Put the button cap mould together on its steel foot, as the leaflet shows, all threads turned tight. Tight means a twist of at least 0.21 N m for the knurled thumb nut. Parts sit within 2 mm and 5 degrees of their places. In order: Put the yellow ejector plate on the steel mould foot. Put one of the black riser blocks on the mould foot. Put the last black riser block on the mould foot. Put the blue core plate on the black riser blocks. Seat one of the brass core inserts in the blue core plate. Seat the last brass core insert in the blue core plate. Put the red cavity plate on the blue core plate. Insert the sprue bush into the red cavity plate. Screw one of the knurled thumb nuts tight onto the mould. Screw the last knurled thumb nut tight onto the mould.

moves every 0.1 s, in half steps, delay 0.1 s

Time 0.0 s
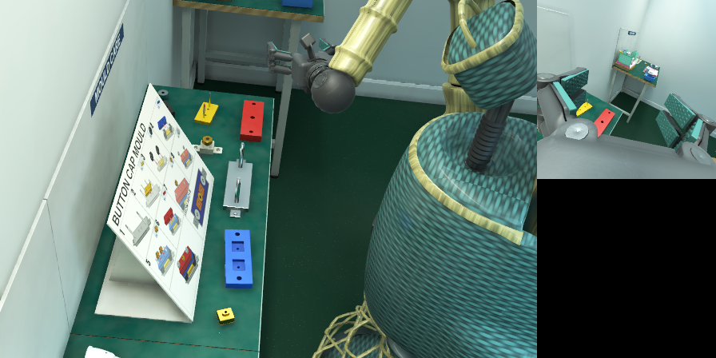C542 R535691574474520594596500527112e615608591

hold
R492498507496500499500
R478496518489500501496
R461502533475502503500e506528556
R444516545462506503480e501544585
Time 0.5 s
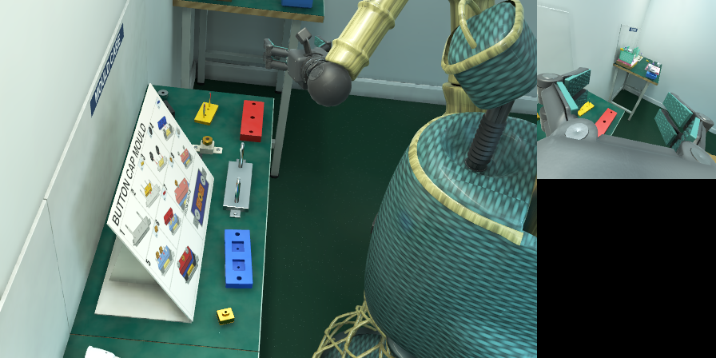C542 R532691576474526593596502526108e616609594

R431532555449508503500e496560604
R421544563439510502472e494574613
R421552563433514503500e491584613
R423560561429516502486e488590608
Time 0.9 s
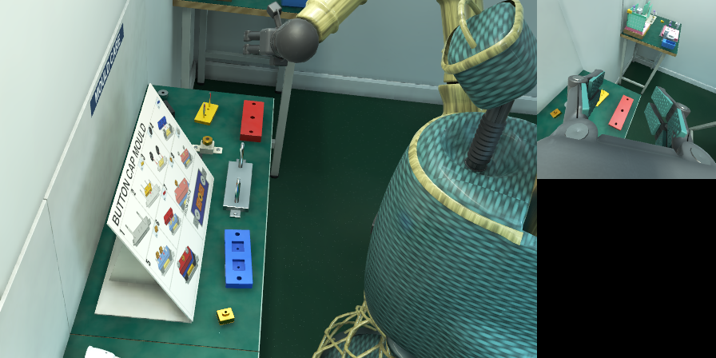C542 R517698589480560578598512516071e615621615

R422566558430518500500e482592599
R426570556433520497500e477594586
R431578550435520494500e473594576
R437584547439520492500e469592565
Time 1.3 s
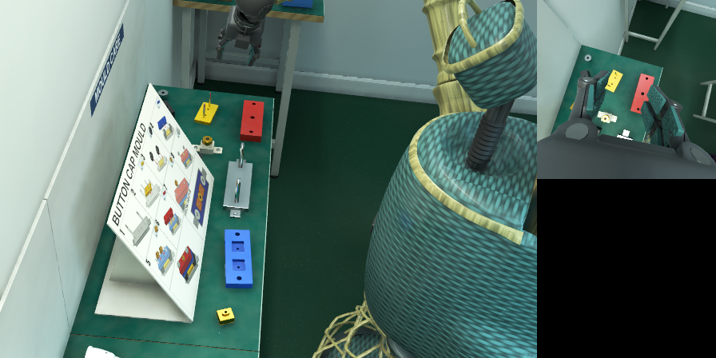C542 R501712601490591541599514494063e611640635

R445590540447520493500e466588555
R453598536453518491500e466584545
R463596527467512494500e470572535
R476590517481506498500e476554524
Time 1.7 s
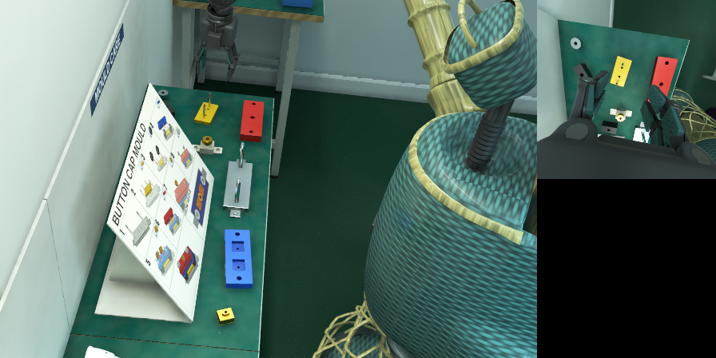C542 R490732610499600506597502477063e603659647

R488572506493504499500e483536515
R494550501497502500500
R498528499
hold
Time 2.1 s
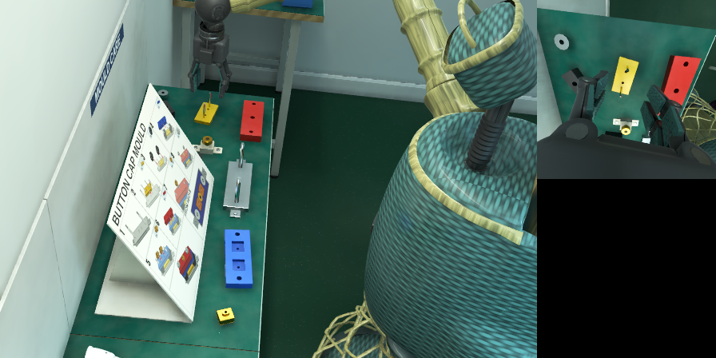C542 R487746612500600500597500475063e599668650

hold
hold
hold
hold
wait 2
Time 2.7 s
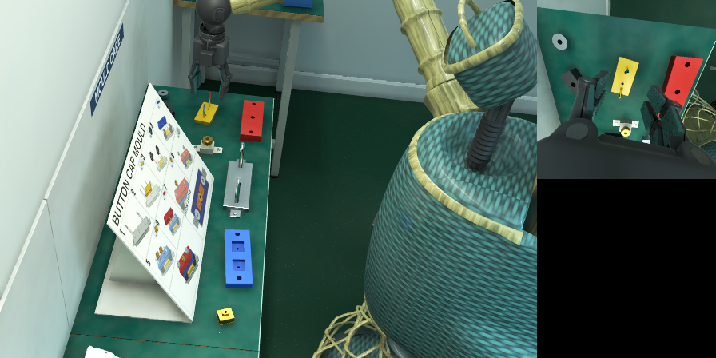C542 R487747612500600500597500475063e599668651

hold
R494516501500498500500
R490534502
R493544502
R497542500
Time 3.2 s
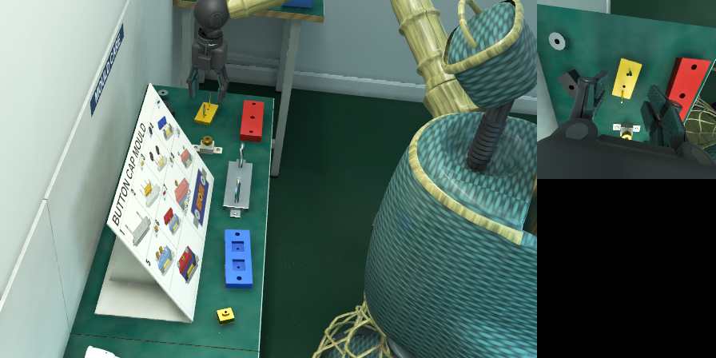C542 R486751613500600500597500476063e598669651

R500534500
R500524500e493516505
R500512500e497510503
Re500500500
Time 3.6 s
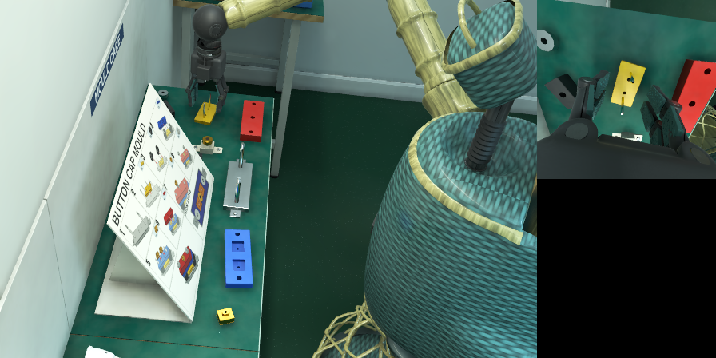C542 R485758613500600500597500476063e596672651

hold
hold
hold
hold
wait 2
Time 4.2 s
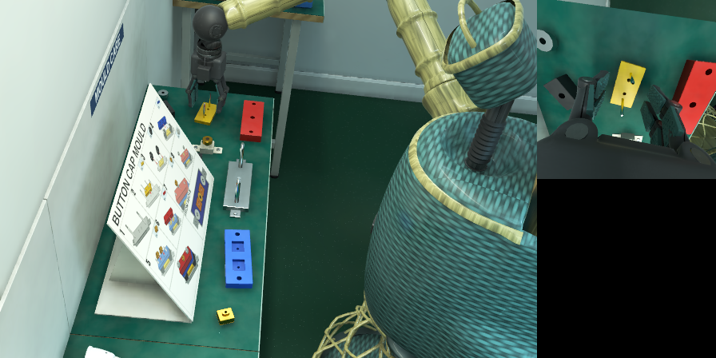C542 R486758613500600500597500476063e596672651

hold
R501516498501498498500
R501530498
R500534497
R500526497e496514505
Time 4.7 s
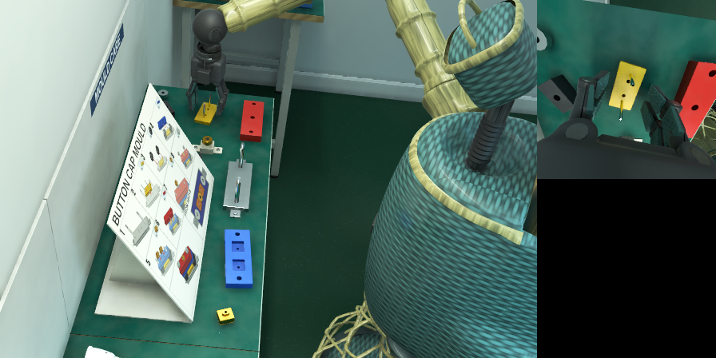C542 R486761613501600500597499477063e595673651

R501514498
hold
hold
R500498500502500501471
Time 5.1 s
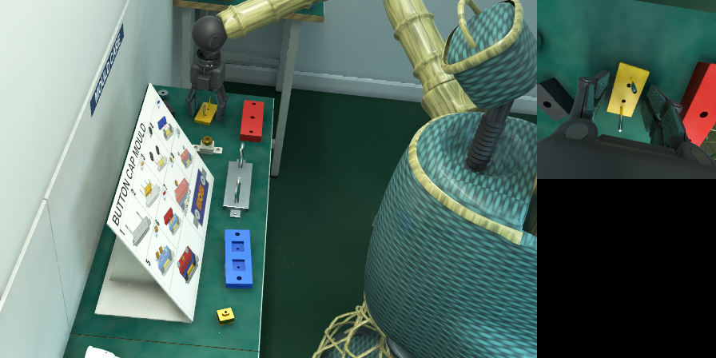C542 R486765613501600500597499477063e594675652

hold
hold
hold
hold
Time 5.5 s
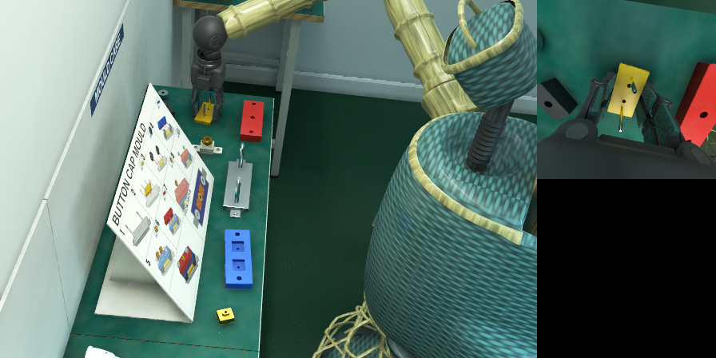C542 R486765613500600501597500477044e594675652

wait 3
R501478493
R505454484
R520436459500498500500e516472493
R531432435500496500500e518468491
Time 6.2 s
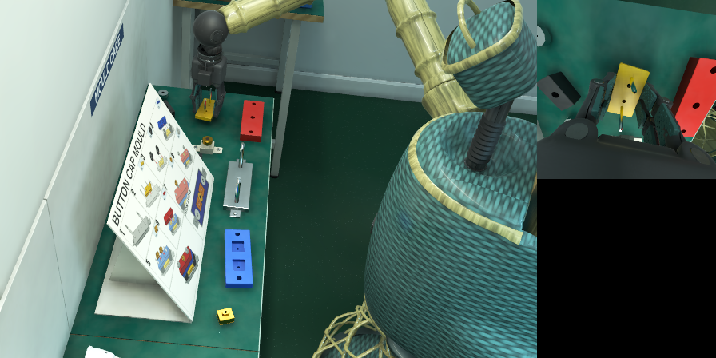C542 R487759610500600501597500477044e595672651

R538436418500494500500e514462486
R538442408498492499500e505460481
R538450402500490497500e498462478
R536456398500490497500e491462472
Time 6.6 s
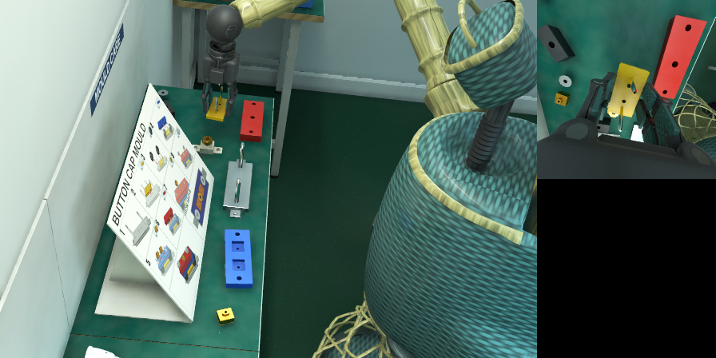C542 R494746593500600501598501482044e598664648

R534464394500492500500e484464469
R529468390500492500500e476464466
R528476389498490499500e469466462
R526486388498490499500e461468459
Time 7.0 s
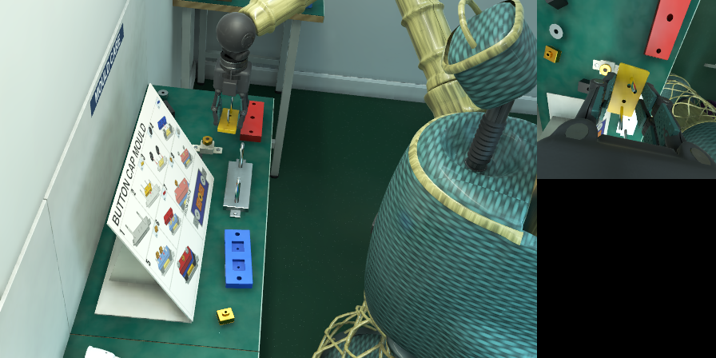C542 R501738570500600502599500489044e595656642

R526498388498492499500e457470455
R528512392498494499500e452476454
R524540419500494500500e455492466
R519564451e458508482
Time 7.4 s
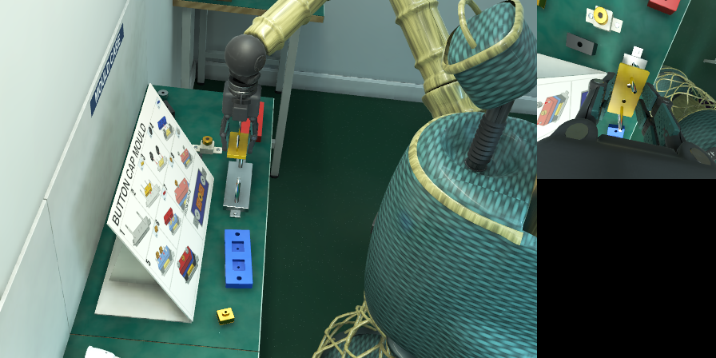C542 R507739547500600502600500494044e586649632

R510572478
R503564493
R501550498
R500538500
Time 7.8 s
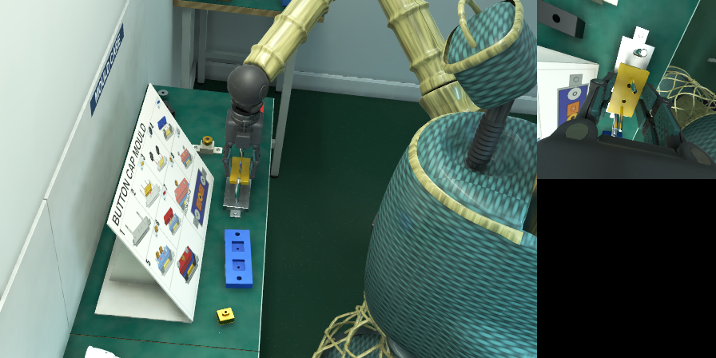C542 R509754542500600502600500495044e579651629

R500520500
hold
hold
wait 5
R500500500498500499500
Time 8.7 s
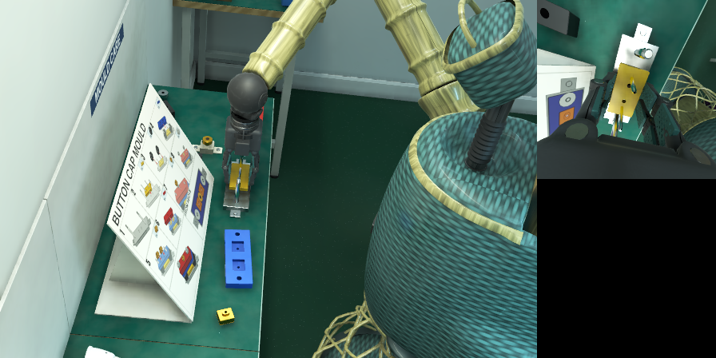C542 R509757543500600502600500495044e577653629

R498502499497502500500
R498504499e498510506
R500506497
R501508498
